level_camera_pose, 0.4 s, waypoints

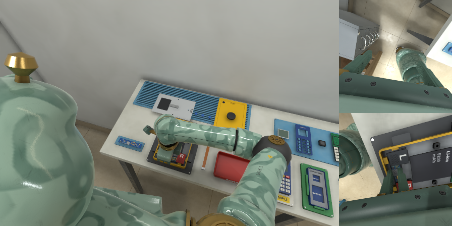R -13 724 312, 0 100 -1, 32 1 95, 12. L -440 619 390, 0 100 0, 99 0 -14, 110. Base. Camera 751, -1 81 59, 100 1 0
R497681328500600499532501595012 L390655347500600500599500486110 B500500500

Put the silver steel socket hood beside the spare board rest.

R497679328500600499532501595000
